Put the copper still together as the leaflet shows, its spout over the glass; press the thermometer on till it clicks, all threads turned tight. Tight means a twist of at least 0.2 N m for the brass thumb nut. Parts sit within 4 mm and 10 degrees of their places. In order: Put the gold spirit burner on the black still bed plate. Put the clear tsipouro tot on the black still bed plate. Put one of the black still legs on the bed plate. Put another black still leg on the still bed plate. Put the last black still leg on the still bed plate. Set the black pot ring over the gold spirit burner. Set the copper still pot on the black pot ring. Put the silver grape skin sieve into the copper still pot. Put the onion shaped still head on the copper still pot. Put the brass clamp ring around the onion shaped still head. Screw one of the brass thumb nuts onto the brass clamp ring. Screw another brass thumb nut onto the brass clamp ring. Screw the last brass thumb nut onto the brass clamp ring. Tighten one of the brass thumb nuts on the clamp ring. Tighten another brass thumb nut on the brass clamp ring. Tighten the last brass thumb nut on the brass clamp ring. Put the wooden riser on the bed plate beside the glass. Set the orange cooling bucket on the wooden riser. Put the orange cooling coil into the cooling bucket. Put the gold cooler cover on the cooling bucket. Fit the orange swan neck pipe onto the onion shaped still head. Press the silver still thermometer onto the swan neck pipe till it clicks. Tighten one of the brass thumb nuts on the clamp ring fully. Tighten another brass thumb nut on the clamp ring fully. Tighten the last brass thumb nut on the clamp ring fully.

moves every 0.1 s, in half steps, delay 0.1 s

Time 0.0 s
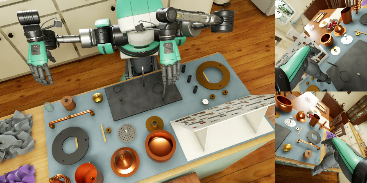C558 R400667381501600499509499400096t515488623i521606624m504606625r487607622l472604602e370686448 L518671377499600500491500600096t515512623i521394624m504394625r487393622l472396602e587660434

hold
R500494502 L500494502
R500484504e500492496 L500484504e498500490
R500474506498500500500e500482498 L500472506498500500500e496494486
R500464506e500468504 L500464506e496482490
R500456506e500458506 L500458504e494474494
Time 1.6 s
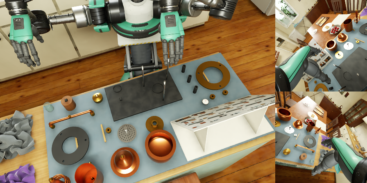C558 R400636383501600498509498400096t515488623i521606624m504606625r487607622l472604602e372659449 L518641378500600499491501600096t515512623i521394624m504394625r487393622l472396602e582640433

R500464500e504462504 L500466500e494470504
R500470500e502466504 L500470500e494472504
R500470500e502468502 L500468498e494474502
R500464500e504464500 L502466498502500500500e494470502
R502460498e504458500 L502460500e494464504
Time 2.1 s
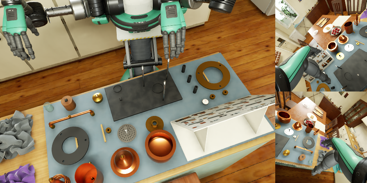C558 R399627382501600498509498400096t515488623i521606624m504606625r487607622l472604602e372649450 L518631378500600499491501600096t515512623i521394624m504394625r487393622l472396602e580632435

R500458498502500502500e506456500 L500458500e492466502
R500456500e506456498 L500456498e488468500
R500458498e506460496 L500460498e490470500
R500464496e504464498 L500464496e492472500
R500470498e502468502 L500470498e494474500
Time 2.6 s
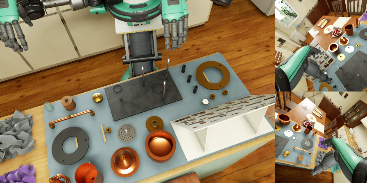C558 R399616382500600499509499400096t515488623i521606624m504606625r487607622l472604602e374637449 L518620378499600499491501600096t515512623i521394624m504394625r487393622l472396602e577623435

R502478498e502478500 L500480498e494488496
Re504494492 L500490498500500500500e490502492
L500498498e494510494
L502502498502500500500
L500496500
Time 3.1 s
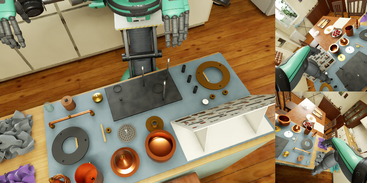C558 R400613381500600499509499400096t515488623i521606624m504606625r487607622l472604602e375633449 L518617377499600500491500600096t515512623i521394624m504394625r487393622l472396602e576621434

hold
hold
hold
Ri501500500r500492501l500499501
Ri502500500m501500500r500462496l502480507
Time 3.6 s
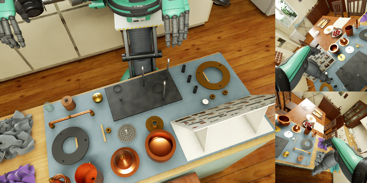C558 R400612381500600499509499400096t515488623i521606624m504606625r487607622l472604602e375633449 L518617377499600500491500600096t515512623i521394624m504394625r487393622l472396602e575621434

Rm502500500r502437471l505448498
R500498500i502500500m502500500r502446450l507437471
Rr502473451l505458452
Rr501495473l502486464
Rl500500482
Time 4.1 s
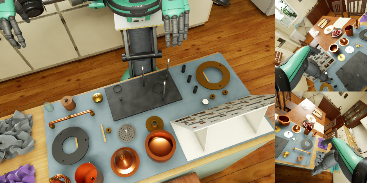C558 R400612381500600499509499400096t515488623i524605624m506606625r489540572l479537570e375633449 L518617377499600500491500600096t515512623i521394624m504394625r487393622l472396602e575620434

Rr500501497l500501496
R502506500t500505501i500492501m500494500l501501496
R508518500500498500500t500511501i500486501m500489500e490504516
R516540500502494500500t500511501i500486500m500488500e481510530
R526566501502492498500t500512500i500495500m500488500e475524536
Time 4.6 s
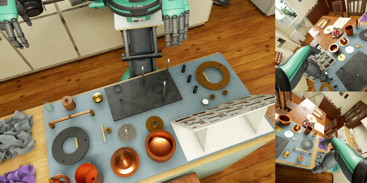C558 R401615381500600499510499401085t515495624i524594626m506598625r490541566l479539560e374633450 L518617377499600500491500600096t515512623i521394624m504394625r487393622l472396602e575620434

R534588499500490498500t500505500i500496500m500495500
R538598499500488500500t500505500m500495500
R538602499500486500500t500513500i499491500m500495499r500500499l500500499
R540602499500486500500t500502500i500499500m500498500r501500500l500499500
R540602499500488498500l500500501
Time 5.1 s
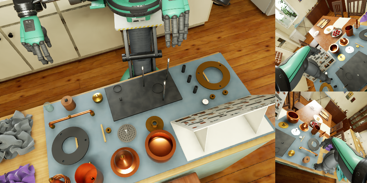C558 R410640380500600499521499402062t515509624i523585625m506587625r490541566l479539559e368640461 L518617377499600500491500600096t515512623i521394624m504394625r487393622l472396602e575620434

R540602499500488498500l500500501
R540602499500486500500
R540602499500486500500r499500500
R540602499500488498500
R540602499500488498500
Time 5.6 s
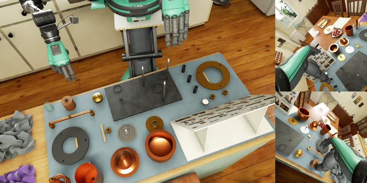C558 R422669380500600500533500405067t515505624i524588625m506588625r490540566l479539560e365643469 L518617377499600500491500600096t515512623i521394624m504394625r487393622l472396602e575620434

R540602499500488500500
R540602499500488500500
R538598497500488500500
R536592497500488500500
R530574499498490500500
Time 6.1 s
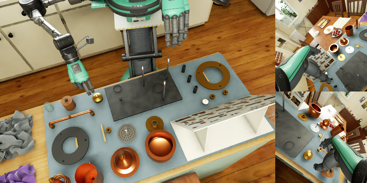C558 R432697379500600501543501410067t515505624i524588625m506588625r490540566l478539560e366648466 L518617377499600500491500600096t515512623i521394624m504394625r487393622l472396602e575620434

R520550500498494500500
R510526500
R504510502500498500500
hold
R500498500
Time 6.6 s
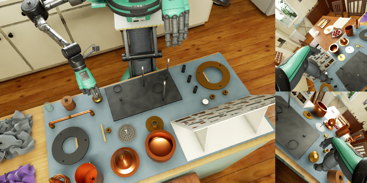C558 R436707379500600500547500412067t515505624i524588625m506588625r490540566l478539560e368653463 L518617377499600500491500600096t515512623i521394624m504394625r487393622l472396602e575620434

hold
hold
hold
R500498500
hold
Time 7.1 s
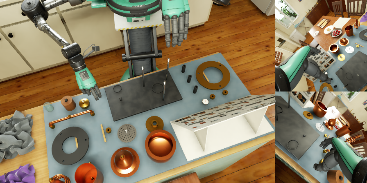C558 R436707379500600500547500412067t515505624i524588625m506588625r490540566l478539560e368653463 L518617377499600500491500600096t515512623i521394624m504394625r487393622l472396602e575620434

R500498500
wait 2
R496498498500496498500
R490498496500492498500
R482500492500484500500
R474500487500476500500
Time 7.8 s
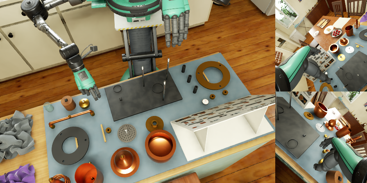C558 R435706378501600500551500414067t515505624i524588625m506588625r490540566l478539560e367652464 L518617377499600500491500600096t515512623i521394624m504394625r487393622l472396602e575620434

R466500483500472500500
R462500481500468500500
R462500481500466500500
R464498481498466500500
R468498483498470500500
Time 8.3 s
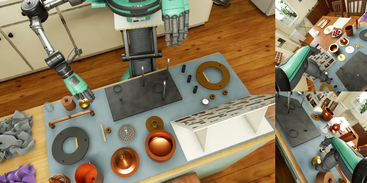C558 R425707373500600500573500432067t515505624i524588625m506588625r490540566l478539560e368652463 L518617377499600500491500600096t515512623i521394624m504394625r487393622l472396602e575620434

R472498485498474500500
R480498490500480500500
R486500494500488500500
hold
R498500500500498500500
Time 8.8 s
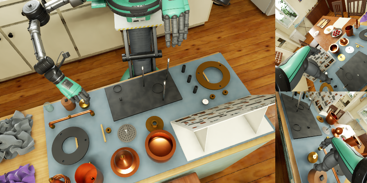C558 R420706370501600499585499447067t515505624i524588625m506588625r490540566l478539560e369654460 L518617377499600500491500600096t515512623i521394624m504394625r487393622l472396602e575620434

hold
hold
hold
R500510500
R500522500e500498500
R498538502
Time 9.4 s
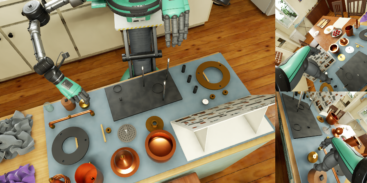C558 R419707370501600499585499447067t515505624i524588625m506588625r490540566l478539560e369655460 L518617377499600500491500600096t515512623i521394624m504394625r487393622l472396602e575620434

R498550500
R500554500
R500544500
R502530502
R500516500
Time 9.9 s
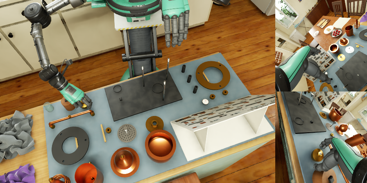C558 R419720370501600499585499447067t515505624i524588625m506588625r490540566l478539560e370657459 L518617377499600500491500600096t515512623i521394624m504394625r487393622l472396602e575620434

hold
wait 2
Rt500506500i500495500m500495500
hold
Ri500495500m500495500
Rt500505500i500495500m500495500
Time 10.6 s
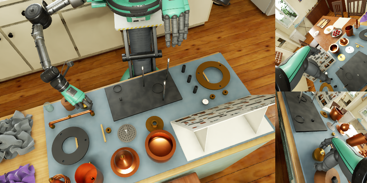C558 R419722370501600499585499447060t515509624i524584625m506585625r490540566l478539560e370658459 L518617377499600500491500600096t515512623i521394624m504394625r487393622l472396602e575620434

Rt500504500i500495500m500495500
Rt500504500i500495500m500495500
Rt500504500i500495500m500495500
Rt500504500i500499500m500495500
Rt500499500i500501500m500495500
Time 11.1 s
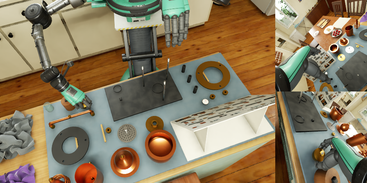C558 R419722370501600499585499447047t515515624i524578626m506577625r490540566l478539560e370658459 L518617377499600500491500600096t515512623i521394624m504394625r487393622l472396602e575620434

Rt500506499i500497499m500498499l500500499
Rt501517498i499491499m500493498r500500497l501500497
Rt502528494i499486498m500489496
Rt502529493i498486498m500487496r500500497
Rt502529493i498484497m500485496r500500497l501500497
hold
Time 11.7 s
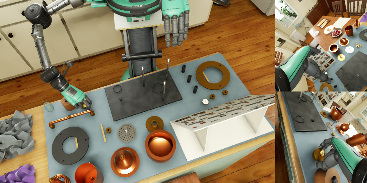C558 R419722370501600499585499447044t515517624i524576625m506576625r490540563l479539557e370658459 L518617377499600500491500600096t515512623i521394624m504394625r487393622l472396602e575620434

Rr500500497
Rr500501497l500500498
R500496502
R500488502r500501497l500501498
R508474502500502500500
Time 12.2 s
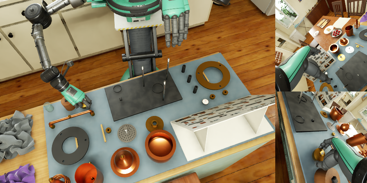C558 R419721370501600499585499447044t515517624i524576625m506575625r490541559l479539554e370658459 L518617377499600500491500600096t515512623i521394624m504394625r487393622l472396602e575620434

R518458502500504500500
R536446507500508500500r500501498l500501499
R556438513500512500500
R570434517500514500500
R578434518500516500500r500501499l500501499
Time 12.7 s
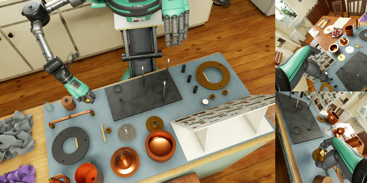C558 R429708372501600499581499441044t515517624i524576625m506575625r490542556l478541552e369655459 L518617377499600500491500600096t515512623i521394624m504394625r487393622l472396602e575620434

R582434518500518500500
R582434516500518500500
R584434518500518500500e517496464
R584434518500518500500e523494456
R582434518500518500500e531496449
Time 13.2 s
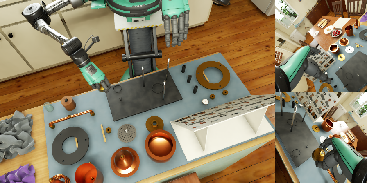C558 R451691377500600499570499429044t515517624i524576625m506575625r490543556l478542551e372654453 L518617377500600500491500600096t515512623i521394624m504394625r487393622l472396602e575620434

R582434518500518500500e537496443
R584438518500518498500
R586444518500518498500
R590456520500520500500
R594470520500520500500
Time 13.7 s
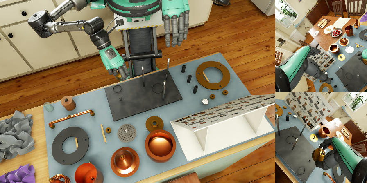C558 R474674382501600499557499418044t515517624i524576625m506575625r490543556l478542551e383652437 L518617377500600500491500600096t515512623i521394624m504394625r487393622l472396602e575620434

R598482520500520500500
R600492522500522500500e591486442
R600500522500522500500e595484450
R598504522498522500500
R584518520498518498500
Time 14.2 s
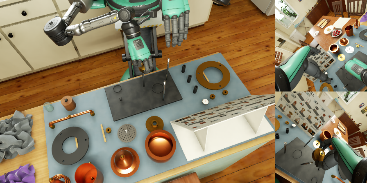C558 R501672388500600500539500408044t515517624i524576625m506575625r490543556l478542551e407649421 L518617377500600500491500600096t515512623i521394624m504394625r487393622l472396602e575620434

R564540513500512498500
R538566507500508500500
R516586504
R502598502e492540508
R498604502500500498500e488538510
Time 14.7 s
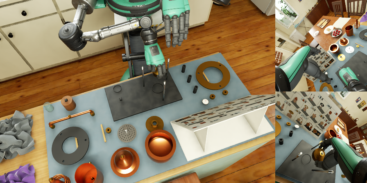C558 R514688390500600499531499405044t515517624i524576625m506575625r490543556l478542551e421655417 L518617377499600500491500600096t515512623i521394624m504394625r487393622l472396602e575620434

R500600500
R500590500
R500570502
R500546502
R500524500
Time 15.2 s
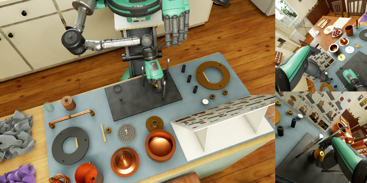C558 R514712390501600499531499405044t515517624i524576625m506575625r490543556l478542551e419665420 L518617377499600500491500600096t515512623i521394624m504394625r487393622l472396602e575620434

hold
hold
hold
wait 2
R500502500
R502504500
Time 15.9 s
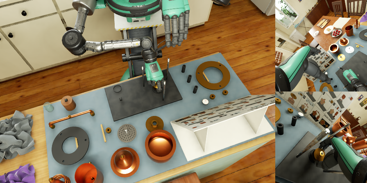C558 R514714390501600499531499405044t515517624i524576625m506575625r490543556l478542551e419667420 L518617377499600500491500600096t515512623i521394624m504394625r487393622l472396602e575620434

R504508500502500498500
R502510500
R500512500
R500514500
R500512502
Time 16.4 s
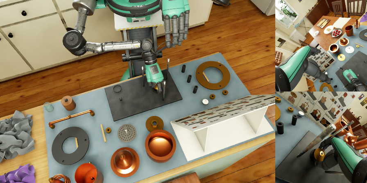C558 R514717390502600500531500405044t515517624i524576625m506575625r490543556l478542551e419668421 L518617377499600500491500600096t515512623i521394624m504394625r487393622l472396602e575620434

R500508502
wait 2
R500500500t502523495i499488498m500489497
Rt500508499i500496499m500496499
Rt500499500i500501500m500501500
Rt500499500i500501500m500501500
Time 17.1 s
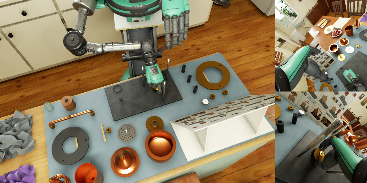C558 R514719390502600500531500405045t515516624i524576625m506576625r490543556l478542551e419669421 L518617377499600500491500600096t515512623i521394624m504394625r487393622l472396602e575620434

Rt500499500i499502500m500502500
Rt500498500i500502500m500502500
Rt500495500i500506500m500506500r500499502l500499501
Rt500493500i500508500m500508500r500497503
Rt500495500i500505500m500506500r500498506l501498505
Rt500498500r500499504l501499504
Rr500500503
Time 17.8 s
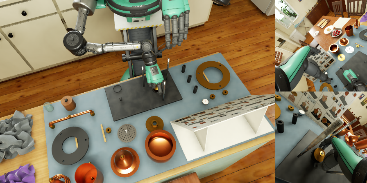C558 R514719390502600500531500405061t515508625i524585625m506585625r490540559l478540553e419669421 L518617377499600500491500600096t515512623i521394624m504394625r487393622l472396602e575620434

Rr500501504l501499503
hold
Rl500499503
Rr500500502
R500498500
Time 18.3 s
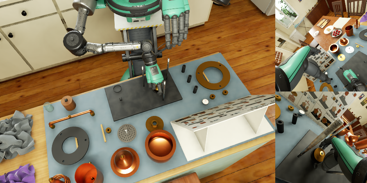C558 R514719390502600500531500405062t515508624i524585625m506585625r490541565l479539558e419669421 L518617377499600500491500600096t515512623i521394624m504394625r487393622l472396602e575620434

R500486500r500499501l500501501
R500470500e500482494
R500446502e500472490
R500424502t500503500i500497500m500497500e500466490
R500406500t500506500e500460488
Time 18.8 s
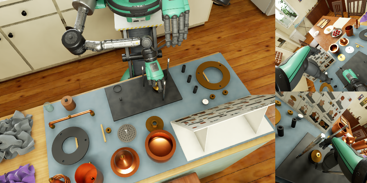C558 R514710390502600500531499405062t515508624i524585625m506585625r490540566l479539560e419666420 L518617377499600500491500600096t515512623i521394624m504394625r487393622l472396602e575620434

R500396500500498500500t501524497i499488499m500488498r500500498l500500498
R500394502500496500500t500502500i500499500m500499500r499500500l501500500
R498392500i500501500m500501500
R496394500500496502500r500500501l500500501e508448490
R492400500e506448492
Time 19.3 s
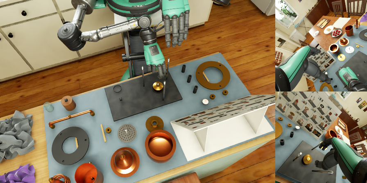C558 R514682390502600500533499406050t515515624i524581625m506581625r490540566l479539559e420655417 L518617377499600500491500600096t515512623i521394624m504394625r487393622l472396602e575620434

R474420495500498500500e488464500
R450442491502498500500e460480509
R424468486502496500500e436494519
R406488484500496500500e413504530
R396500484
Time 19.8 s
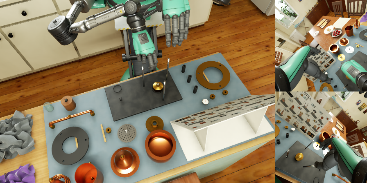C558 R501665388502600500536500407053t515513625i524581625m506581625r490540566l478539560e413646418 L518617377499600500491500600096t515512623i521394624m504394625r487393622l472396602e575620434

R394498482500498500500
R394500482500496502500
R396500482
R396504482502498500500
R396506482502498500500
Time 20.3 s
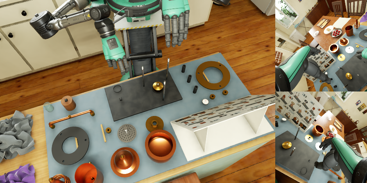C558 R472665383502600499538499408053t515513625i524581625m506581625r490540566l478539560e389649432 L518617377499600500491500600096t515512623i521394624m504394625r487393622l472396602e575620434

R398514482500496500500
R400526484
R402536484500498502500
R404542482500498502500
R404546482500496500500
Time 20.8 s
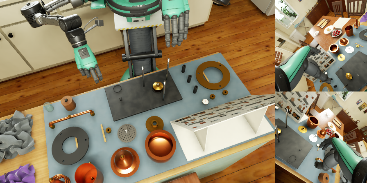C558 R444672378501600499541499409053t515513625i524581625m506581625r490540566l478539560e372649452 L518617377499600500491500600096t515512623i521394624m504394625r487393622l472396602e575620434

R404546484
R404546484500498500500
R404546484500498502500
R404546484500498502500
R406546484500496500500
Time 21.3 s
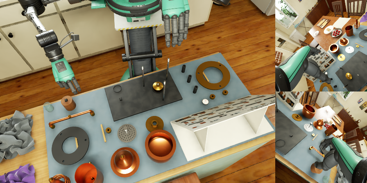C558 R417685373500600499543499410053t515513625i524581625m506581625r490540566l478539560e365646468 L518617377499600500491500600096t515512623i521394624m504394625r487393622l472396602e575620434

R404546482
R404546482500498500500
R404546484500498500500
R406544484500496502500
R412542484
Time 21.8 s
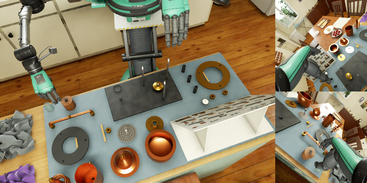C558 R391698369501600500545499411053t515513625i524581625m506581625r490540566l478539560e364645472 L518617377499600500491500600096t515512623i521394624m504394625r487393622l472396602e575620434

R422538486
R442528491498498500500
R464516493
R484506498
R496500500500500502500
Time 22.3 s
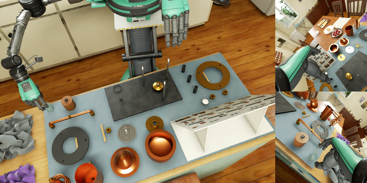C558 R375706366501600499547499412053t515513625i524581625m506581625r490540566l478539560e365648470 L518617377499600500491500600096t515512623i521394624m504394625r487393622l472396602e575620434

hold
hold
hold
hold
R500508500
R502520502
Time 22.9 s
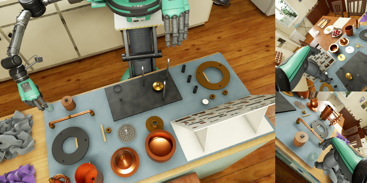C558 R374706366500600499547499412053t515513625i524581625m506581625r490540566l478539560e365648469 L518617377499600500491500600096t515512623i521394624m504394625r487393622l472396602e575620434

R502534502
R502544500
R502544500
R500536500
R500522500
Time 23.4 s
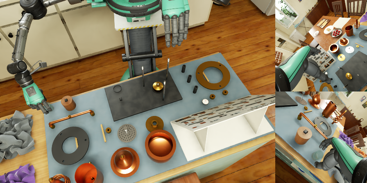C558 R375716366500600499547499412053t515513625i524581625m506581625r490540566l478539560e366650468 L518617377499600500491500600096t515512623i521394624m504394625r487393622l472396602e575620434

R500512500
hold
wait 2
Rt500507500i500495500m500495500
hold
Ri500495500m500495500
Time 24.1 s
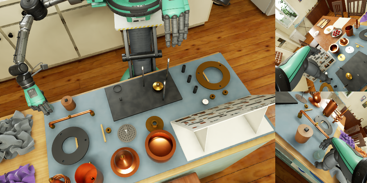C558 R375718366500600499547499412052t515514625i524580625m506581625r490540566l478539560e366651468 L518617377499600500491500600096t515512623i521394624m504394625r487393622l472396602e575620434

Rt500504500i500495500m500495500
Rt500504500i500495500m500495500
Rt500504500i500495500m500495500
Rt500504500i500495500m500495500
Rt500505500i500495500m500495500
